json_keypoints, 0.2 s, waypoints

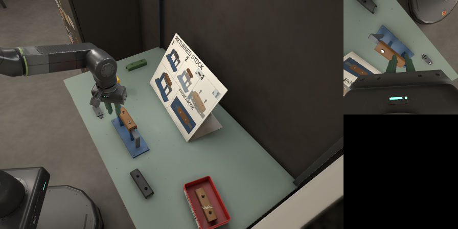R 479 241 184, 1 0 -100, -97 24 -1, 22. Base. Camera 640 -332 865, 7 62 -78, 100 -8 2
{"arm": {"points": [478.4, 241.7, 304.5, 499.5, 236.3, 184.6, 458.7, 246.4, 184.4]}, "base": [0.0, 0.0, 0.000]}

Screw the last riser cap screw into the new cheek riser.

{"arm": {"points": [434.7, 269.8, 291.9, 455.4, 273.9, 172.0, 414.4, 264.7, 171.9]}, "base": [-0.2, 0.0, 0.000]}
